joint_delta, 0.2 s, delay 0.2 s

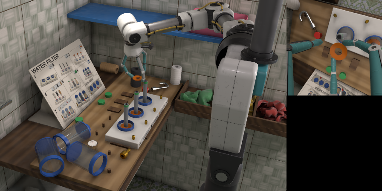R joints 80 73 -92 110 70 -96 -38, 483 -527 967, -8 -34 -94, 22 91 -35, 56, tips 0 -40 200, 28 14 201, -28 14 201. Torso joints 429. Base. Camera -25 849 1702, 29 -82 -50, -93 -36 5

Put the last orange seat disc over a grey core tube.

R489538505526519489574485t500500500i493499499m508499499 B500500500
